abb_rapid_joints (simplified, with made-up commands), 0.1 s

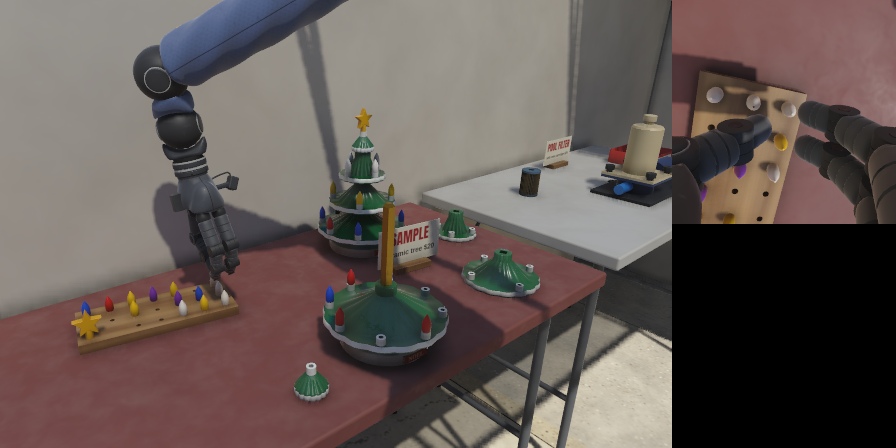R joints 85 43 -117 64 -71 14 -34, 816 -530 837, -19 1 -98, -81 56 16, 19, tips 0 -22 176, 15 20 178, -15 20 178. Torso joints 838. Base. Camera 337 239 1268, 28 -89 -37, -95 -30 0
MoveAbsJ [85.3,43.1,-116.9,63.8,-70.9,14.2,-33.8], v10, fine, tool0;
g_MoveTo 19.0;
Set_thumb [0.0,-21.6,176.4];
Set_index [15.2,20.2,177.9];
Set_middle [-15.2,19.7,177.7];
Set_torso [837.6];
Set_base [0.0,0.0,0.0];

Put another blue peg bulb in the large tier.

MoveAbsJ [83.7,37.8,-117.4,55.2,-70.7,16.6,-37.2], v400, fine, tool0;
Set_thumb [0.0,-21.7,176.4];
Set_index [15.2,20.1,178.0];
Set_middle [-15.2,19.4,177.7];
